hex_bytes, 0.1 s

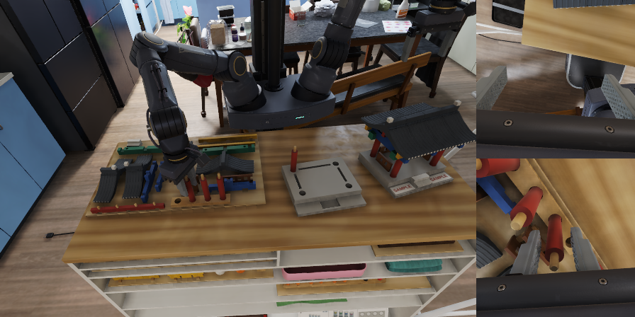R -187 568 506, 0 100 0, -47 0 -88, 34. L 537 363 809, 0 100 0, -99 0 -14, 110. Base. Camera 650, -5 68 73, 100 8 0

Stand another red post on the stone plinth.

7FE80284B800800800B12800800800800800800000800800800
